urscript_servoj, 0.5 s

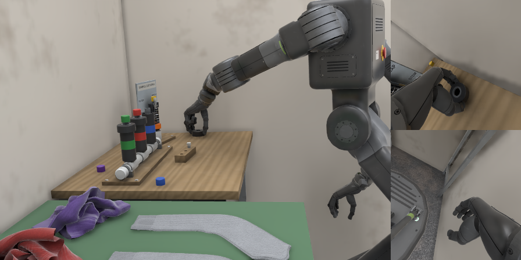R joints -41 14 -6 74 32 6 -18, 59 -280 477, 0 0 -100, 100 0 0, 40, tips 15 20 124, 21 74 126, 4 75 125, -12 75 122, -28 77 109. L joints 69 -11 -84 43 37 -57 57, 599 -124 820, 0 0 -100, -99 16 0, 47, tips 15 -16 124, 24 -78 125, 6 -78 125, -9 -40 63, -21 -39 57. Torso joints 310. Base. Camera -281 1353 1180, 51 -84 -20, -86 -51 -6
servoj([-0.7143, 0.2358, -0.1007, 1.2988, 0.5579, 0.1110, -0.3071]) # right
rq_move(150) # right
set_thumb([0.015, 0.020, 0.124]) # right
set_index([0.021, 0.074, 0.126]) # right
set_middle([0.004, 0.075, 0.125]) # right
set_ring([-0.012, 0.075, 0.122]) # right
set_little([-0.028, 0.077, 0.109]) # right
servoj([1.2078, -0.1889, -1.4691, 0.7485, 0.6470, -0.9922, 0.9909]) # left
rq_move(129) # left
set_thumb([0.015, -0.016, 0.124]) # left
set_index([0.024, -0.078, 0.125]) # left
set_middle([0.006, -0.078, 0.125]) # left
set_ring([-0.009, -0.040, 0.063]) # left
set_little([-0.021, -0.039, 0.057]) # left
set_torso([0.310])
set_base([0.000, 0.000, 0.0000])

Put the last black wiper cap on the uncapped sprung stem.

servoj([-0.7141, 0.2355, -0.1010, 1.2979, 0.5578, 0.1118, -0.3073]) # right
rq_move(149) # right
set_index([0.021, 0.075, 0.126]) # right
servoj([1.3003, -0.0337, -1.4780, 1.0236, 0.6580, -1.2334, 1.2301]) # left
rq_move(170) # left
set_thumb([0.016, -0.035, 0.121]) # left
set_index([0.023, -0.067, 0.124]) # left
set_middle([0.006, -0.067, 0.123]) # left
set_ring([-0.009, -0.040, 0.059]) # left
set_little([-0.020, -0.041, 0.054]) # left
set_base([0.000, 0.000, 0.0001])
